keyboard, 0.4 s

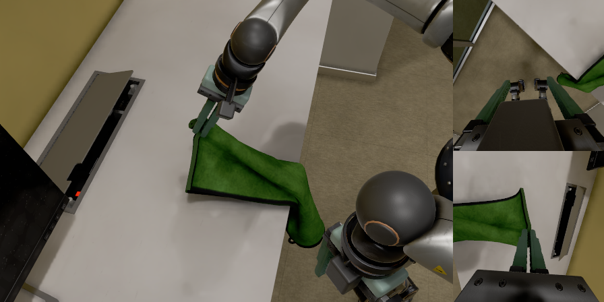R -50 651 554, -39 92 3, -89 -38 24, 4. L 151 585 209, 0 100 0, -50 0 86, 80. Camera 798, 0 79 61, 100 0 0

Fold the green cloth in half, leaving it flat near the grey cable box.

R> x4
